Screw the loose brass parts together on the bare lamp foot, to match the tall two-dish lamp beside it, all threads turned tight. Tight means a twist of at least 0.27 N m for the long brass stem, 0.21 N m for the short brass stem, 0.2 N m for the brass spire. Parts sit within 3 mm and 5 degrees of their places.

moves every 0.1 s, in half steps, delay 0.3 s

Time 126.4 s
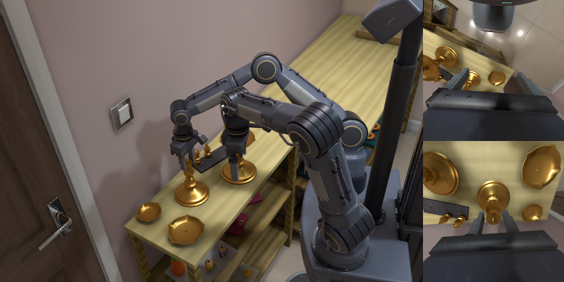C538 R460760541500600500456500410042e532669550 L506720492500600500475500403110e545639428

R502498499500390500500
R502498499500394500500
R502498499501394502500
R503498501501392502500e500518526
R503498501500392500500
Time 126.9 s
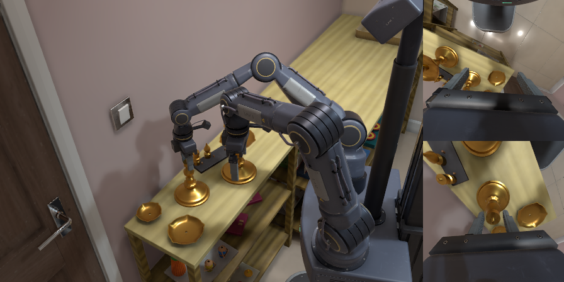C538 R460760541500600500552500414042e532672556 L506720492500600500475500403110e545639428

R502500499500394500500
R502498499500390500500
R503498498500390500500
R502500499500390500500
R502500499500394500500
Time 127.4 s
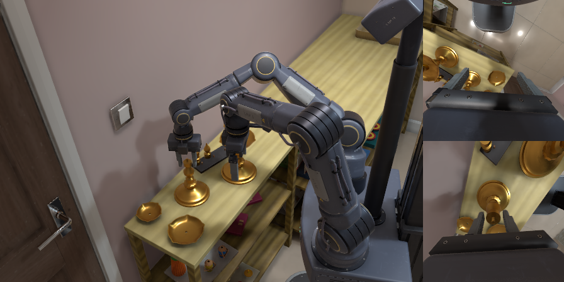C538 R460760541500600500600500506042e532677563 L506720492500600500475500403110e545639428

R503498501500394500500
R502498499500392500500
R502500499500390500500e497522517
R502498499500390500500
R502498499500398500500
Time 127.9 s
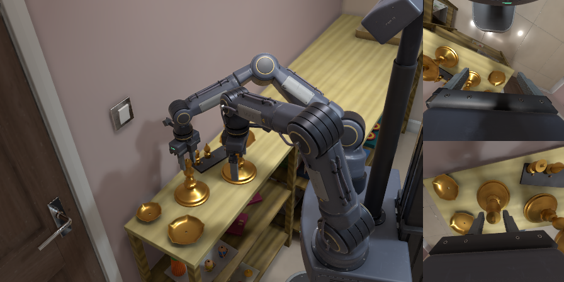C538 R460759541500600500557500582042e532680566 L506720492500600500475500403110e545639428

R502498499500434500500
hold
hold
R502498499500500500500
hold
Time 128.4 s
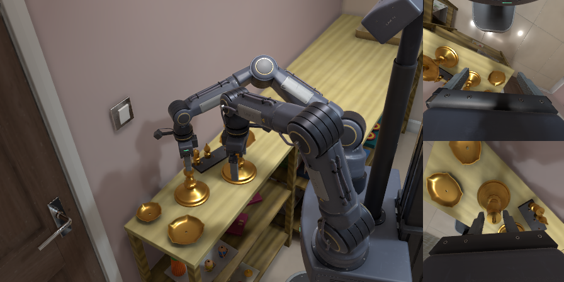C538 R460760541500600500482500598042e531684569 L506720492500600500475500403110e545639428

hold
R502500499500500500460
R502500499500500500460
R502498499500500500460
hold
R503498498498500501470
hold
R503498498500508500500
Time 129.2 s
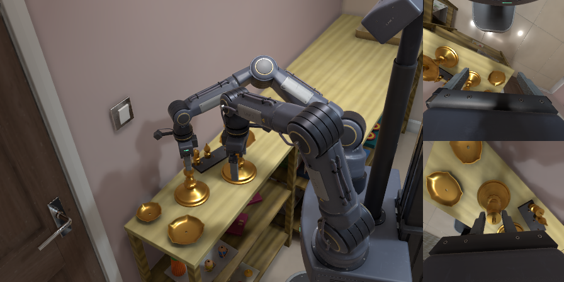C538 R460760541501600500482500598030e531684569 L506720492500600500475500403110e545639428

R503498498500544500500
R502498496500584500500
R501498497500606500500e501490490
R501498497500610500500
R501498497500610500500
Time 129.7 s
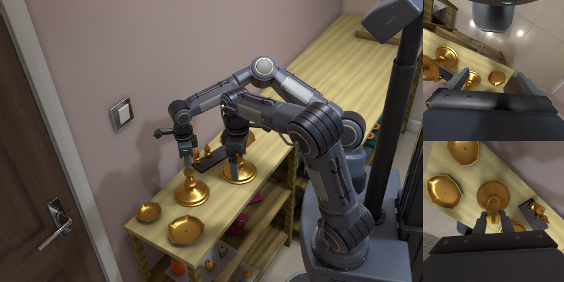C538 R460760541501600500503500600030e532682568 L506720492500600500475500403110e545639428

R501498497501610502500
R501498497501606502500
R501498497500610500500
R501498497500610500500
R501498497500608500500e499490484
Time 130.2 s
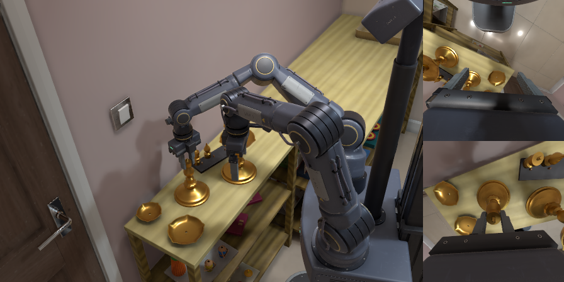C538 R460760541500600500586500551030e532678564 L506720492500600500475500403110e545639428

R501498497500608500500
R501498497502610499500
R501498497502610499500
R501498497500608500500
R502498499500610500500
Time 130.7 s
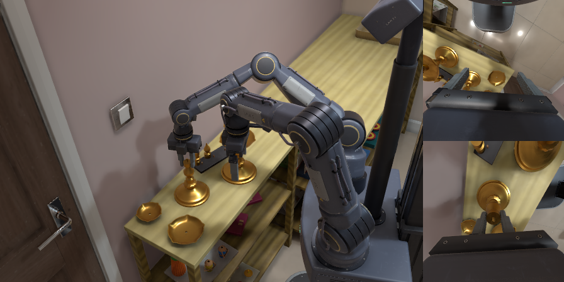C538 R460760541500600500589500455030e532674559 L506720492500600500475500403110e545639428

R502498499500608500500
R502498499500608500500e495496482
R502498499500608500500
R502498499500608500500
R502498499499608498500
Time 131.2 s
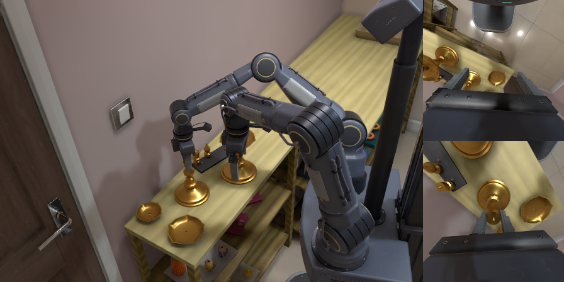C538 R460760541499600500510500400030e532671554 L506720492500600500475500403110e545639428

R502498499499610498500
R502498499500610500500
R502498499500610500500
R502498499500610500500
R502498499500608500500
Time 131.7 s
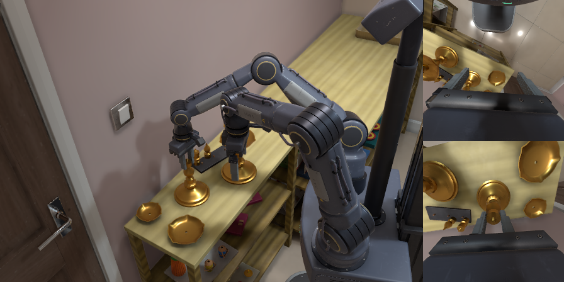C538 R460760541500600500422500438030e532668547 L506720492500600500475500403110e545639428

R502498499500608500500
R502498499500608500500
R502498499500608500500e496498479
R502498499500608500500
R503498498500610500500
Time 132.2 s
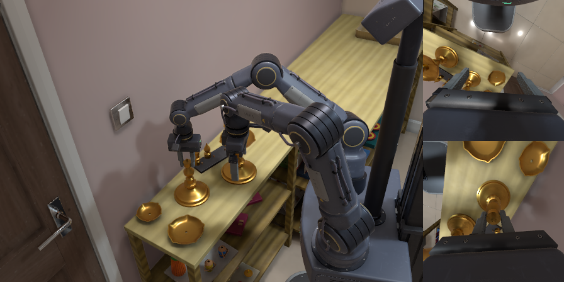C538 R460760541500600500406500533030e531667539 L506720492500600500475500403110e545639428

R503498498500610500500
R503498498500602500500
R503498498500564500500
R502498499500526500500
hold
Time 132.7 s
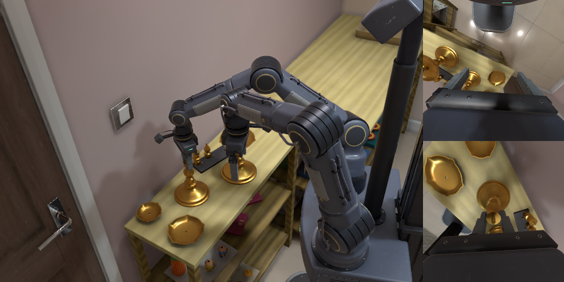C538 R460760541500600500467500594030e530666533 L506720492500600500475500403110e545639428

hold
R502498499500500500512
hold
hold
hold
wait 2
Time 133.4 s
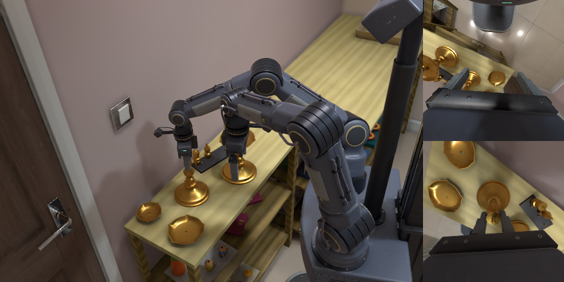C538 R460760541500600500496500600035e530666531 L506720492500600500475500403110e545639428

R503500501500492500500
R503500501500454500500
R502498499500416500500
R502498499500394500500
R503498501498392501500
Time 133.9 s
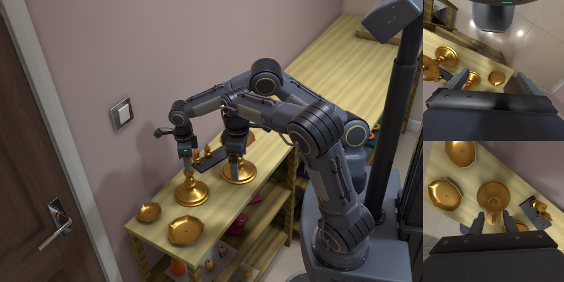C538 R460760541500600500482500598042e530667532 L506720492500600500475500403110e545639428

R503498501498390501500
R502498499500392500500
R502498499500394500500
R502498499500392500500
R503498501500392500500
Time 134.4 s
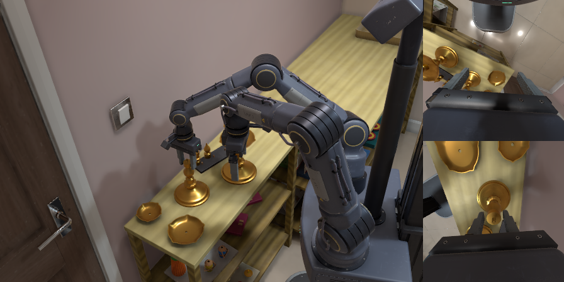C538 R460760541500600500408500540042e531667539 L506720492500600500475500403110e545639428

R503500501500390500500
R502500499500390500500
R502498499500392500500
R502498499500392500500
R502498499500392500500
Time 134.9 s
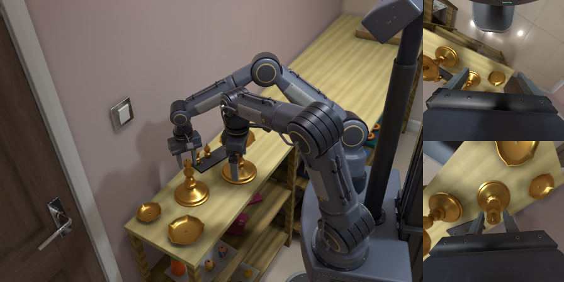C538 R460760541500600500417500444042e531668546 L506720492500600500475500403110e545639428

R503500501500390500500
R503498501500392500500
R503498498500390500500
R502498499500392500500
R502500499500390500500
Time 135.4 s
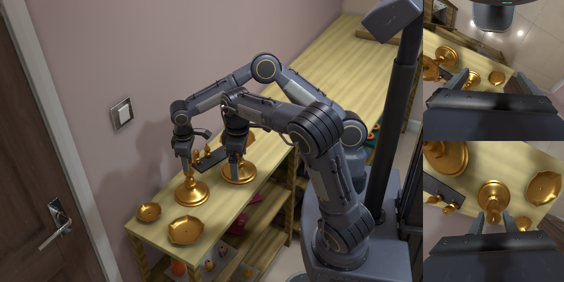C538 R460760541500600500503500400042e532670553 L506720492500600500475500403110e545639428

R502500499500392500500
R502498499500392500500e498520526
R502498499500392500500
R503498501500392500500
R502498499500390500500
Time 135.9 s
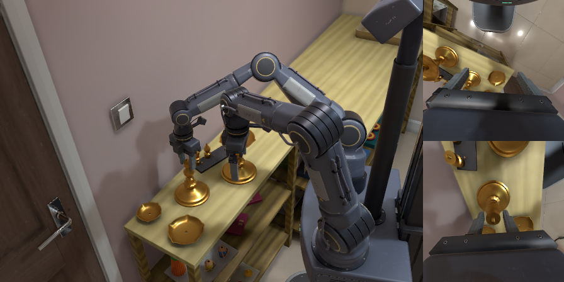C538 R460760541500600500586500449042e532674559 L506720492500600500475500403110e545639428

R502498499500390500500
R502500499500392500500
R502498499498390501500
R502498499500392500500
R502498499500394500500
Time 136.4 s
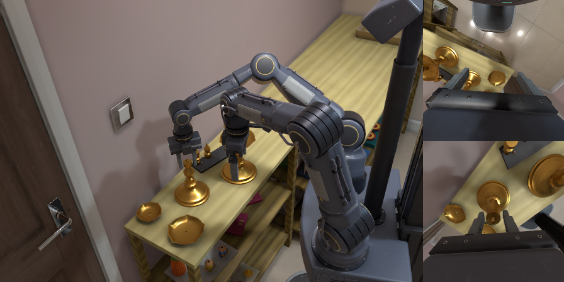C538 R460760541500600500590500545042e532678564 L506720492500600500475500403110e545639428

R502500499500390500500e498524518
R503500501500392500500
R502498499498398501500
R502498499498434501500
hold
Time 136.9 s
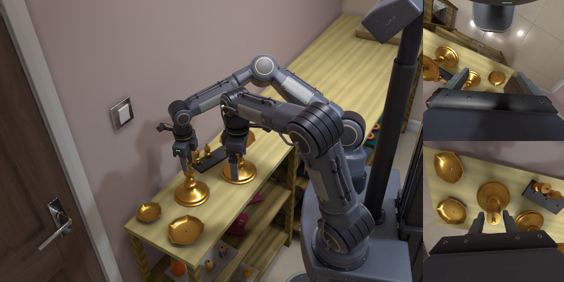C538 R460760541501600500521500598042e531682567 L506720492500600500475500403110e545639428

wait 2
R502498499500500500460
R502498499500500500460
R503498498501500502460
hold
R502498499500500500469
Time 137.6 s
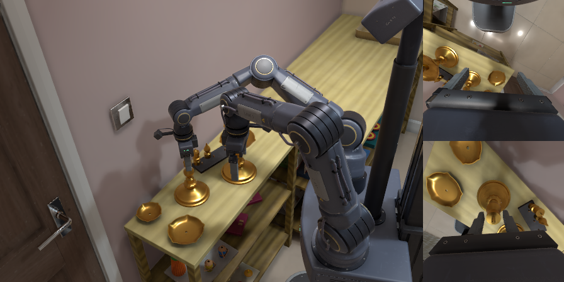C538 R460760541500600499482501598042e532684569 L506720492500600500475500403110e545639428

hold
R503498498500524500500
R502498496500566500500
R502498496500598500500
R502498496500608500500
